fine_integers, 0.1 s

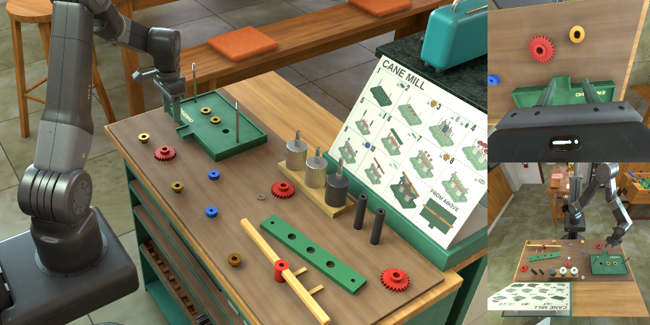R 478 291 102, 0 0 -100, 0 100 0, 50. Base. Camera -90 -961 1019, 43 65 -63, 84 -54 1
47799,29148,10166,6,31375,-9,5036,0,0,0

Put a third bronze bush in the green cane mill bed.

42709,30328,9699,2,31425,-36,5036,2,7,1
